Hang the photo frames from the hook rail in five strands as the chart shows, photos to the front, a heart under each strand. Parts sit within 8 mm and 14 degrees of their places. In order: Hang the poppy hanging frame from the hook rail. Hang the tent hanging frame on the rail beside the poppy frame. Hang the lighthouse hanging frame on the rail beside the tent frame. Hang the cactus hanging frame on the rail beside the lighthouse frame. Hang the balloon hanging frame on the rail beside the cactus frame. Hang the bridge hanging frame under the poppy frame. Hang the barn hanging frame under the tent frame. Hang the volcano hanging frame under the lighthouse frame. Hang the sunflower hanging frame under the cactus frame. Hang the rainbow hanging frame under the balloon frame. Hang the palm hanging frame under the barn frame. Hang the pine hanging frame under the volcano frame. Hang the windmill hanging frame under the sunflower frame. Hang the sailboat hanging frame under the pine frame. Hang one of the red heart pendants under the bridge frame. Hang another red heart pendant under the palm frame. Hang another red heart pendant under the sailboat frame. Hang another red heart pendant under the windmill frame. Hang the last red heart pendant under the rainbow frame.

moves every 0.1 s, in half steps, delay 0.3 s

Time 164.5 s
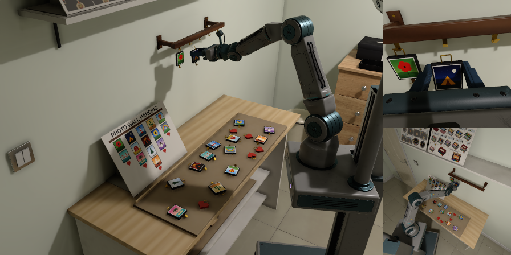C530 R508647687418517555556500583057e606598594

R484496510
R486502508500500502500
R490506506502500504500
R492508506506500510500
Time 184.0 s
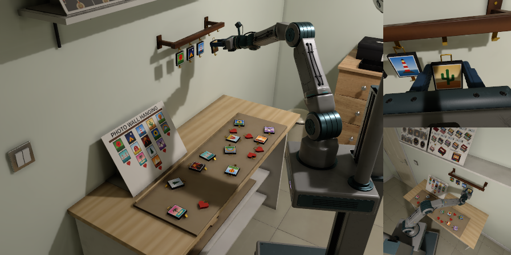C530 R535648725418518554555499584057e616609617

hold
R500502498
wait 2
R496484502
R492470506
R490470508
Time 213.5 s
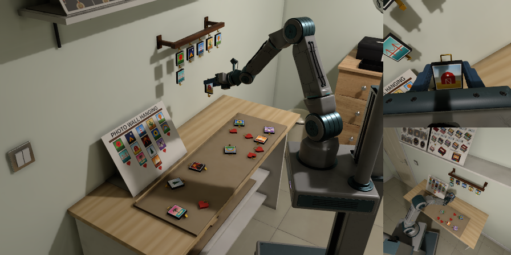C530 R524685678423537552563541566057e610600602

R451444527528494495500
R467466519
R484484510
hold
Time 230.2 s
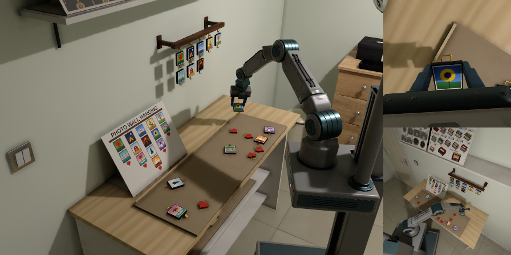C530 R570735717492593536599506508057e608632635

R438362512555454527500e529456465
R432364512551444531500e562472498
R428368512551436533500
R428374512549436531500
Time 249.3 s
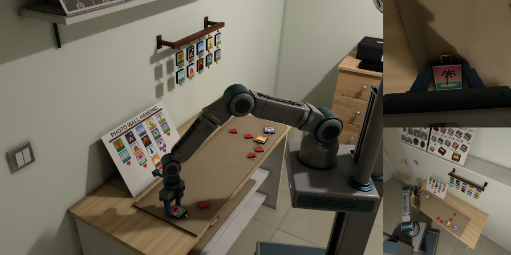C530 R484764529500600500556500583057e546645541

R515418554500500506500
R522416583500500514500
R527424603501498522500
R527434615501498532500
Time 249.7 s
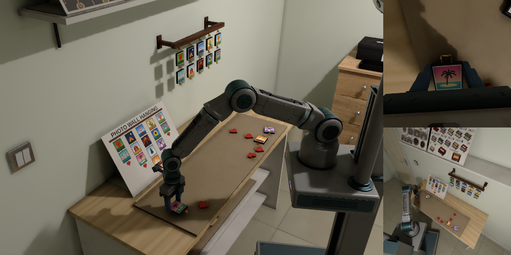C530 R484757531499600500556500583057e549640544

R525440621503496538500
R525446623505496542500
R527448623507494542500
R527450625511494542500
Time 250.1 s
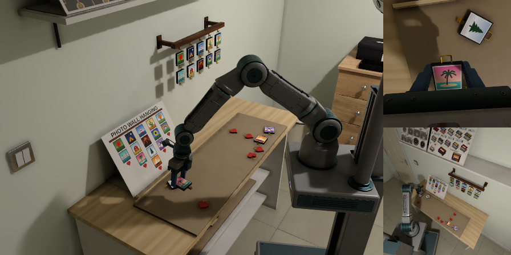C530 R489741551483599500555509583057e560620555

R525450627513494540500
R525452627515496538500
R527452629517496536500
R527454629521498535500
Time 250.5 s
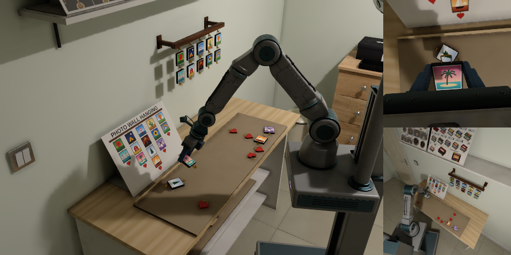C530 R495730578454589504546520586057e574607571

R527454631523502533500
R527456631527506531500
R527456633529508529500
R526454635529512529500
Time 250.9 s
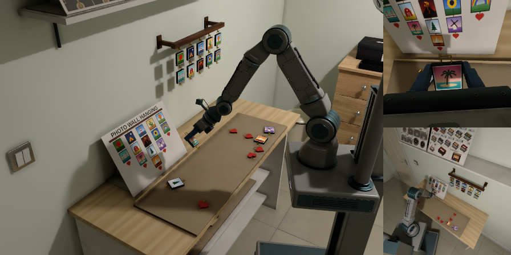C530 R500719605432572513538520590057e586603585

R526454637529516529500
R524454637529518529500
R524454637529520527500
R522454635525518525500
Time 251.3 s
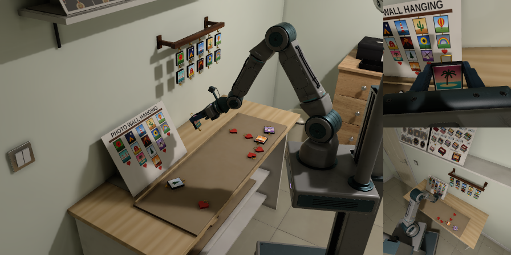C530 R506710634419551529540510591057e590604593

R517454630519516521500
R505454622512512514500
R493456606508508508500
R484464574
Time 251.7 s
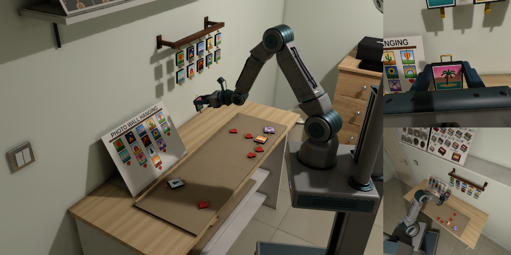C530 R511700663417527548550501586057e590608601

R481476540
R486488514
hold
hold
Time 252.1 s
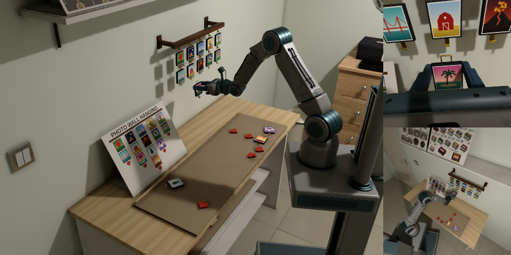C530 R511691685418518555555499583057e591612608

hold
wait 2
R492496504
R482494508
R480494507
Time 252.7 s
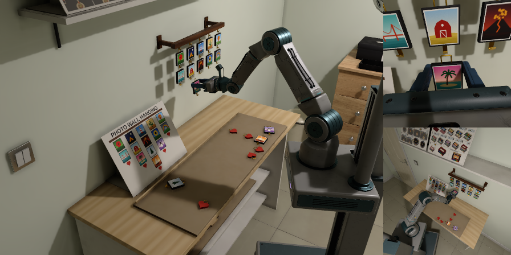C530 R509690687418518555556499583057e591613608

R484498508
R488500508502500502500
R490506508502500506500
R490510506506500510500
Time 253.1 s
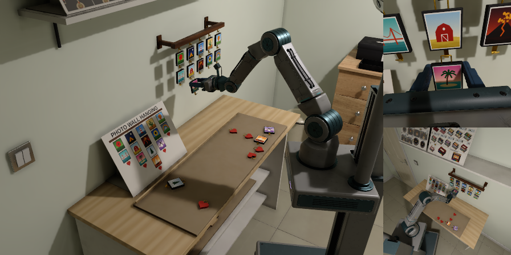C530 R506689688418518555556499583057e590613608

R492510506510500514500
R494508504510500514500e478528511
R496506504510500512500e480524509
R498502500506500508500
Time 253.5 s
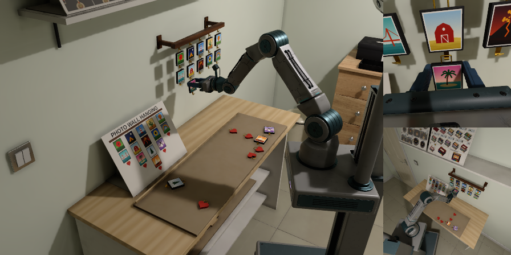C530 R504690689418514555556499583057e588616610

hold
hold
R500500500
R500500500500500500514
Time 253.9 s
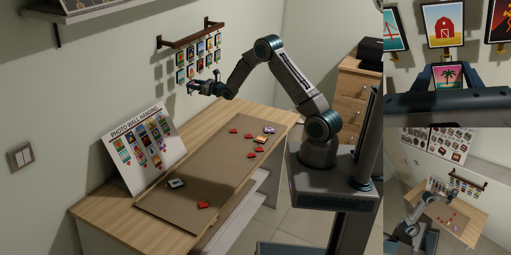C530 R502691690417503555555499583057e584621613

hold
hold
R500500500
R502500498
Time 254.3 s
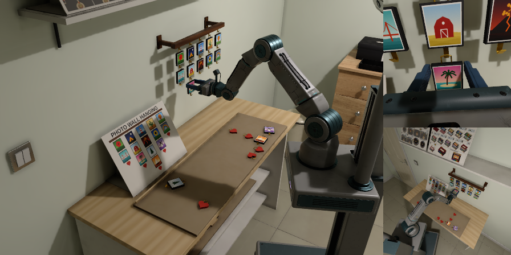C530 R503691690417503556556499583071e584621613

R514500490
R527502473
R536512439494498498500
R537526405482496496500
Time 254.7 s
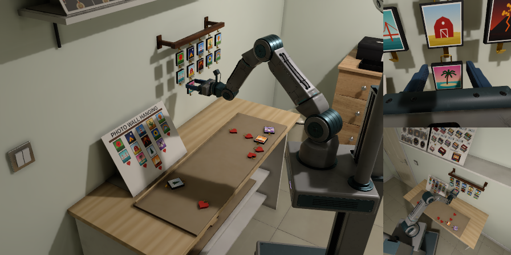C530 R503691690417503556556499583071e584621613

R519538382458492491500
R501550374432490486500
R489554380416496484500
R485556388409504480500
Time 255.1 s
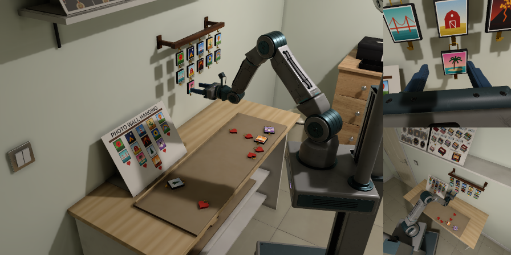C530 R510694678416507554555503584071e587615609

R483554392409514478500
R483552396411524476500
R481552395417536472500
R481554395423546470500
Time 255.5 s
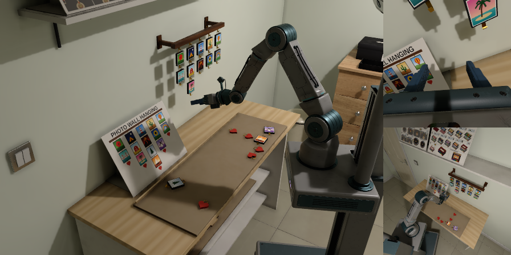C530 R508705653418543538555542572071e594606601

R477556391429554466500
R477558391437562464500
R477558393447566463500e412520426
R477556393455570463500e410530424
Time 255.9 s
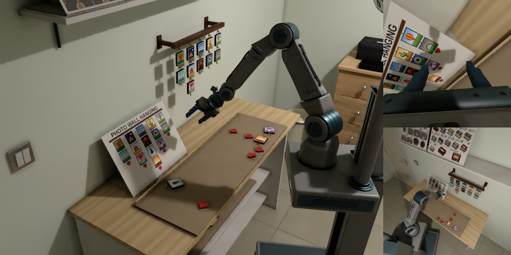C530 R505716631436575520577560521071e595605600

R477560395463576461500
R473564393469580461500
R469572389479576463500
R467576391487570470500
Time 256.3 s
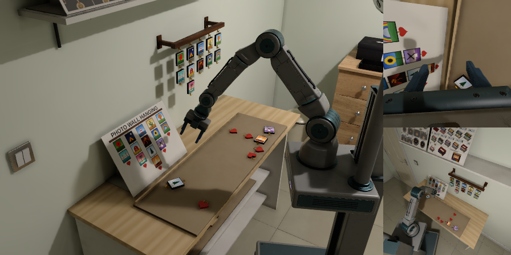C530 R499728608466594508585535460071e577610586

R468584405493552478500
R474588423496534488500e445578459
R485574456498516494500
R494552482
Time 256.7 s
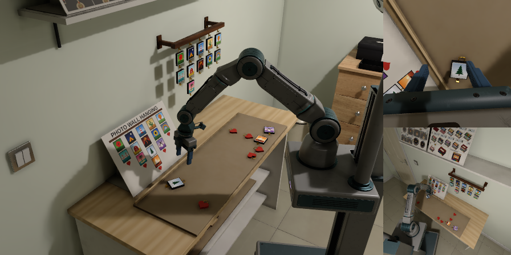C530 R493743585494600502554505416071e558624567

R498526496
hold
hold
hold
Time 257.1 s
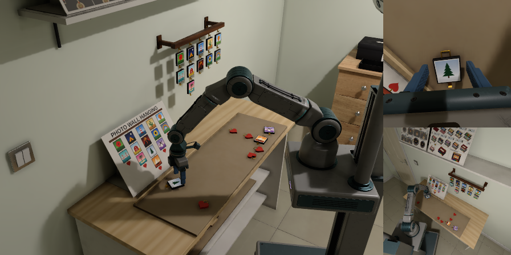C530 R489759574501600500541500409071e549637561

R500508502500496500500
R500518504500494500500
R500522504
R500520502500498500500
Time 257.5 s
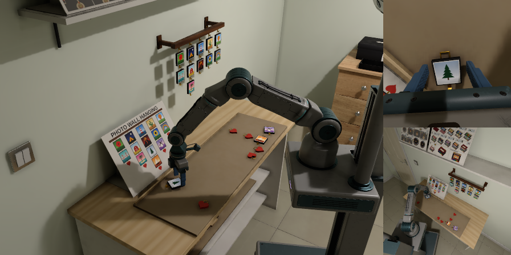C530 R489760574500600500541500409071e548638561

R502512500
hold
hold
R500500500500500502478
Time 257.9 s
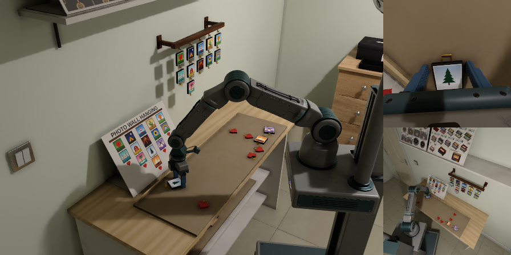C530 R489764574501600500544500410071e547641562

hold
R500500500500500500500
hold
hold
hold
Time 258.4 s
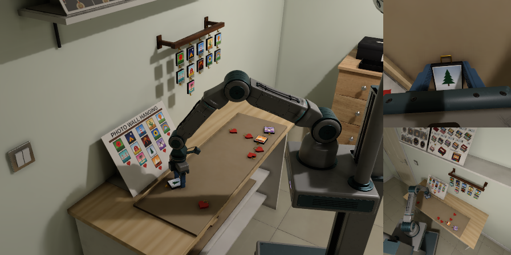C530 R489765574500600500544500410057e547641562

R500484502500500500490
R502464506
R509436522500496502500
R519418545502490506500
R526414571504478516500
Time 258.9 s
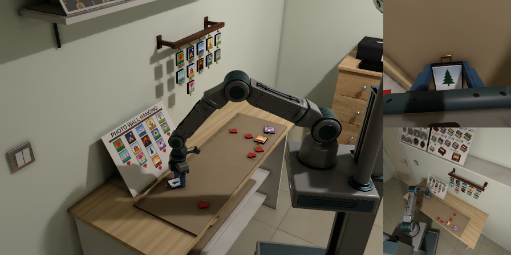C530 R489764574500600500544500410057e547640562

R532422591505464524500
R535430605511450532500
R537436609519440539500
R535442609527436541500
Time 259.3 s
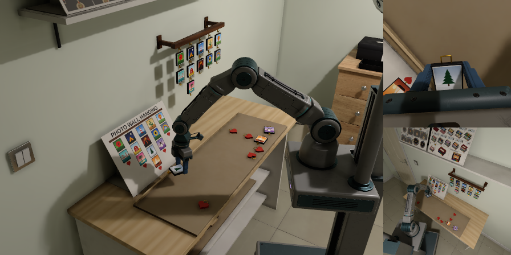C530 R492748583494600501551504414057e555627567

R533444609533436539500
R533448611541436535500
R535448615549440533500
R537448617555444529500
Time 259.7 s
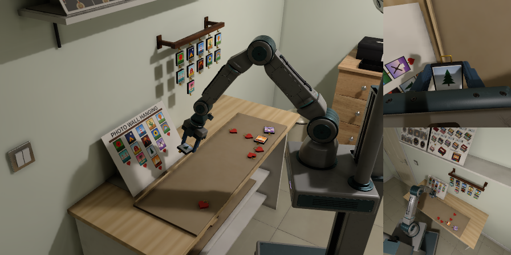C530 R500734606466594506576531444057e574612585

R537448621563446526500
R537448625569452522500
R539450625574460520500
R539450625578468516500
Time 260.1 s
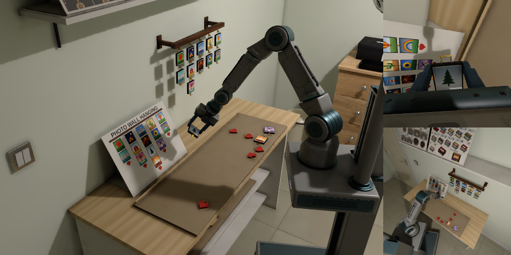C530 R507723630440579516579561497057e594608604

R537448627582474512500
R535446629584482508500
R535448629584488504500
R531448627574496502500
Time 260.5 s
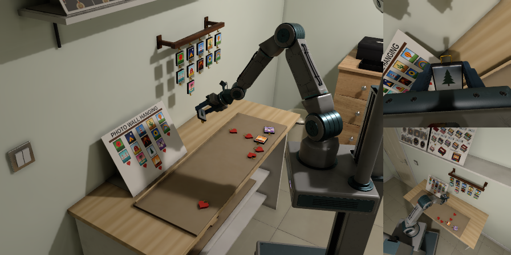C530 R516712656423556531563557553057e604608611

R525448623560500502500
R513448614542502501500
R501452600526502501500
R488462568
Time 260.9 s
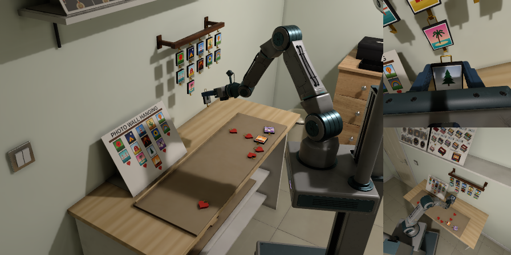C530 R523701684417529548554518582057e602612615

R481476536502502500500
R486488514
hold
R500500500
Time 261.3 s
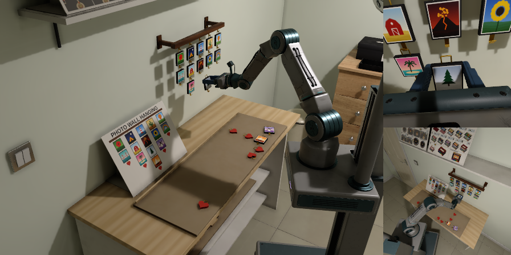C530 R524691704418518554555500584057e602617620

hold
hold
hold
R492498502
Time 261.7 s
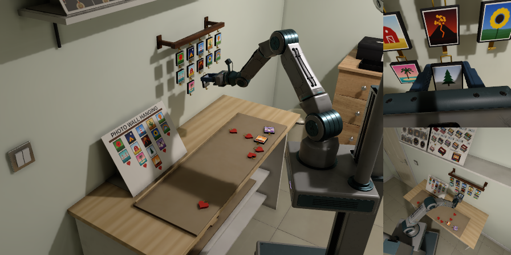C530 R522690706418518555555500583057e601617620

R484496506
R482496508
R484498510
R488500508502500502500
R490506506504500504500
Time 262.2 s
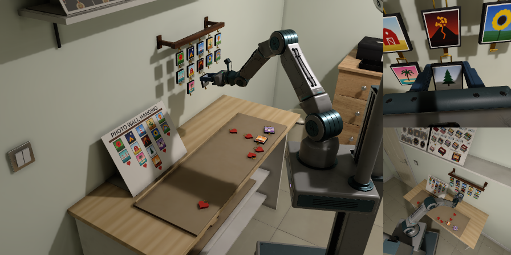C530 R520689706418518554555500583057e601618621

R492508506506500510500
R494510506510500514500
R494508504510500514500
R496508504510500512500
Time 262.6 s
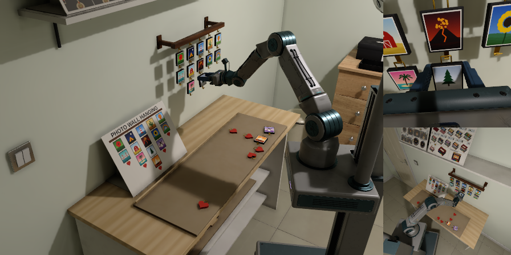C530 R517689708418516555555500583057e599620622

R498502502506500508500
hold
hold
hold
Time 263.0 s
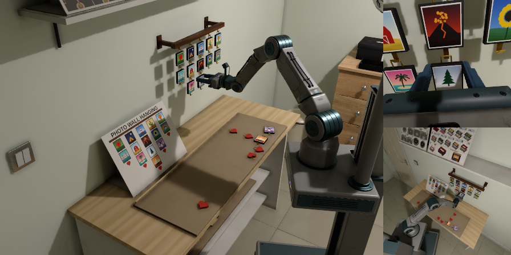C530 R516691709417504555555500583057e597625626

R500500500500500500514
hold
hold
hold
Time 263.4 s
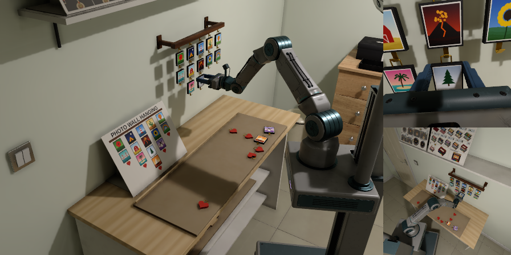C530 R516691709417503555555500583057e597626626

R506500494
R520500487
R547504477498502500500
R577514466494506498500
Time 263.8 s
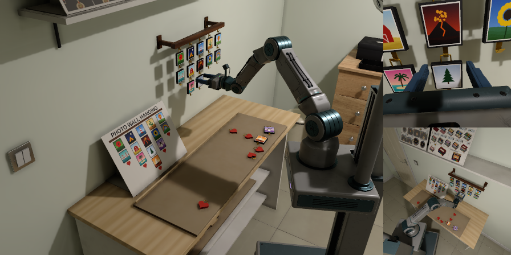C530 R516691709417503555555500583071e597626626

R603530467482516494500
R619546473464532485500
R627558481451546479500
R630568485445556473500
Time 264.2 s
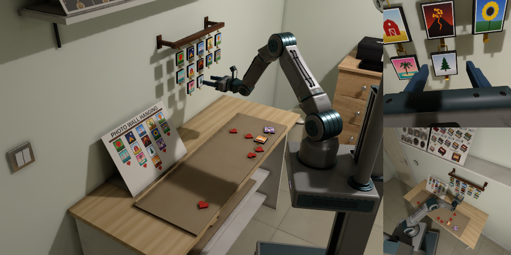C530 R528694704419506558558502581071e601621624

R632576487443556470500
R632580485445552471500
R630582485443544472500
R626584485441538476500
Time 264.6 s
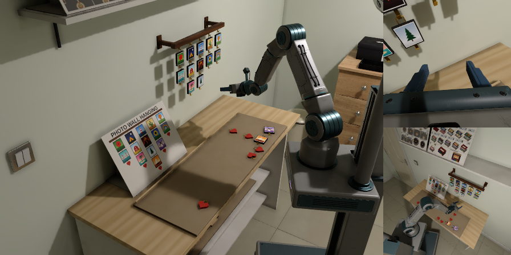C530 R555706700445540573583515554071e606610615

R622588487435534478500
R616592483426530482500
R611590481424532486500
R607592481424534486500
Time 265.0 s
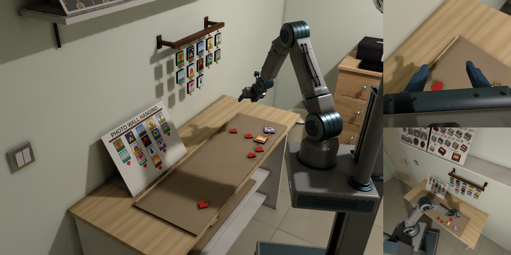C530 R582724697477576561597513520071e609607612

R586594482436528488500
R566596488456520491500
R546582491476512493500
R522560495
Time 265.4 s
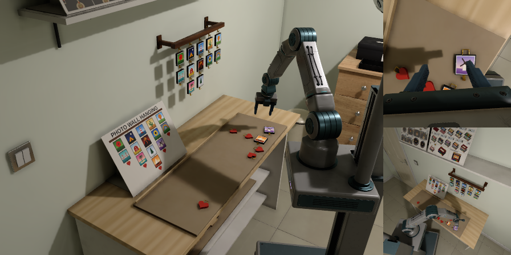C530 R605743694496599515599505491071e622617627

R506534498
R500514500
R500502500500500500500
hold
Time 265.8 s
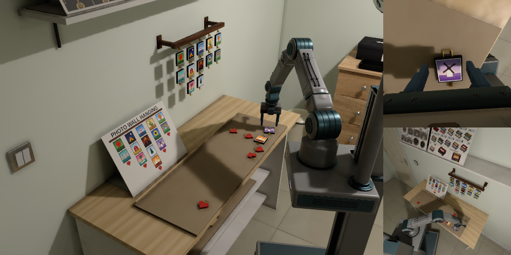C530 R613759692500600500598500483071e625631638

hold
R500508500
R502516500500498500500
R504522500
R504520502
